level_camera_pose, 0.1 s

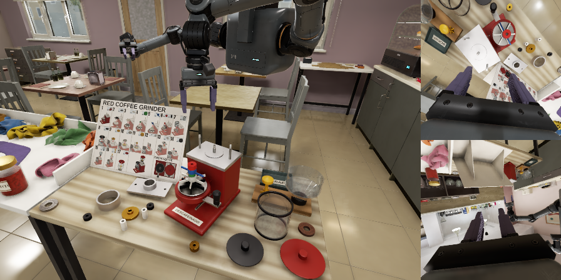R -454 172 1331, 31 34 -89, 95 -1 32, 34. L -35 240 674, 0 100 0, -98 0 -21, 80. Base. Camera 1344, 0 47 88, 100 -1 0
R387543583531534411595499532034 L491560419500600500402500479080 B500500500

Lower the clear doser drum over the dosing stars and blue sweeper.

L498566414500600500401500486047
